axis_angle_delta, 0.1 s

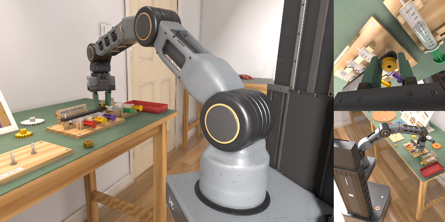R 315 -525 70, 0 0 -100, -98 -22 0, 33. Base. Camera 325 390 259, -28 -93 -24, -96 28 1

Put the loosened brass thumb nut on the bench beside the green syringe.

position: 0.0 0.0 0.0; rotation: 0.00 0.00 -1.00 5.8; gripper: 4.0
base: 0.0 0.0 0.0
